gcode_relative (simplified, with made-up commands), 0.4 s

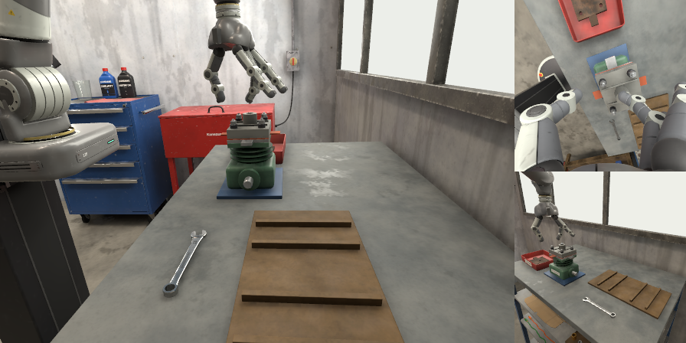R 523 90 235, 0 0 -100, 90 -44 0, 64, tips 0 -44 176, 30 123 158, 0 43 178, -30 119 162. Camera 608 -696 308, -4 94 -35, 100 3 -5

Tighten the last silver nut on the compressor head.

G91 G1 X-53.5 Y-11.1 Z56.8 A0.0 B0.0 C0.0 S99.9
M100 (thumb) 0.0 -6.0 0.2
M100 (middle) 0.0 6.3 0.2
M100 (ring) 0.0 0.8 -0.3
